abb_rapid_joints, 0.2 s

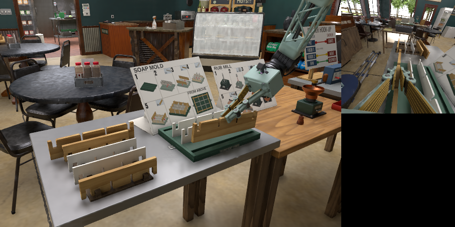R joints 32 54 90 46 81 31, 762 -171 132, -1 85 -53, 100 1 0, 11. Torso joints 146. Base. Camera 117 481 510, 78 -49 -38, -52 -85 1
MoveAbsJ [31.9,53.5,89.9,46.4,80.9,30.9], vmax, fine, tool0;
g_MoveTo 11.0;
Set_torso [145.9];
Set_base [0.0,0.0,0.0];

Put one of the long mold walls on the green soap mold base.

MoveAbsJ [31.9,54.0,90.3,46.5,79.9,30.4], vmax, fine, tool0;
g_MoveTo 0.1;
